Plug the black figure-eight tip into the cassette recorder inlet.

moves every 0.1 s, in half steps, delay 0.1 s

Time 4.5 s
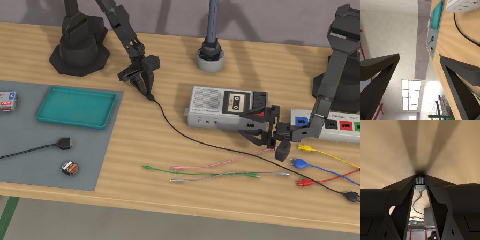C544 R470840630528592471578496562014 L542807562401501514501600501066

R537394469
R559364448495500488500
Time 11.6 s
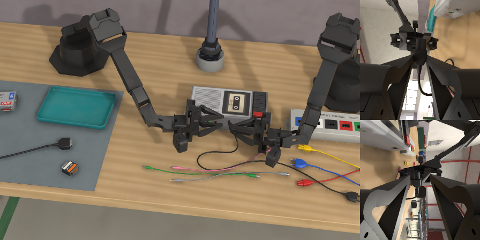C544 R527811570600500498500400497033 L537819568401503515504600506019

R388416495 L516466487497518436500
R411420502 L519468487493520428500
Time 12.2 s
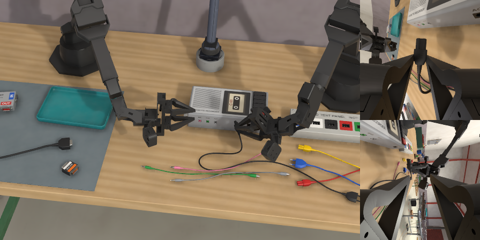C544 R507804569600500496500400497033 L542820568423555533560579509019

L513498506499528422500
L516510506501528419500
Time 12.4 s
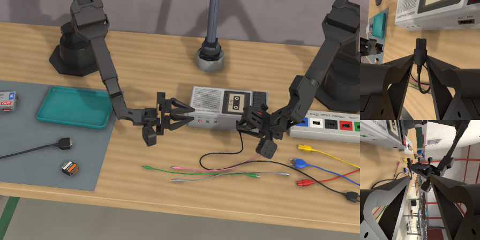C544 R507804569600500497500400497033 L543820569439570538577564505019

L516512506503528420500
L515510505503528420500
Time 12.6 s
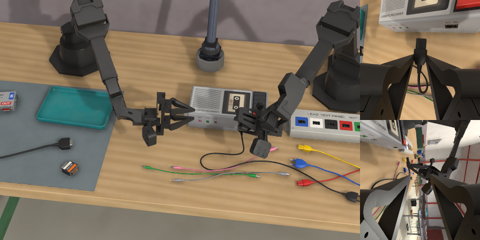C544 R507804569600500497500400497033 L544821570454578542587550501019

L510504504502524430500
L509500502500520442500
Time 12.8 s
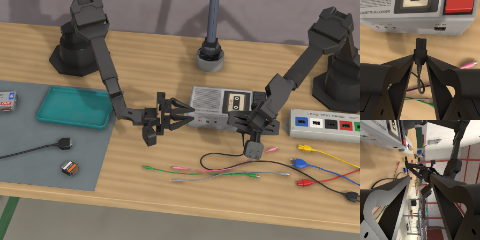C544 R507804569600500497500400497033 L546824571482586548597523494019

L506500502500514460500
L505506504498510477500
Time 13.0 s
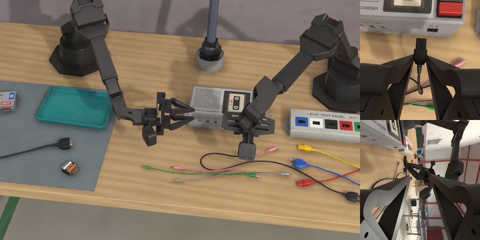C544 R507804569600500497500400497033 L547825571499587549599507489019

L503506505
L497500503497502497500
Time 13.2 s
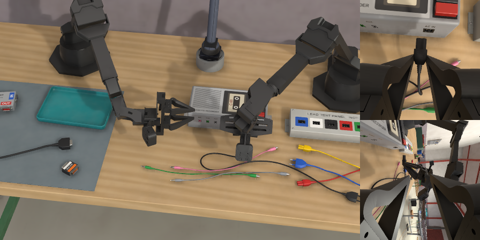C544 R507804569600500497500400497033 L548827572506586550599501486019

hold
L497494503
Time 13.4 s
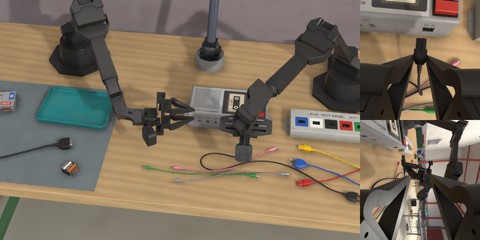C544 R507804569600500497500400497033 L548827572507587549599500486019

hold
hold
L499488504493500505500
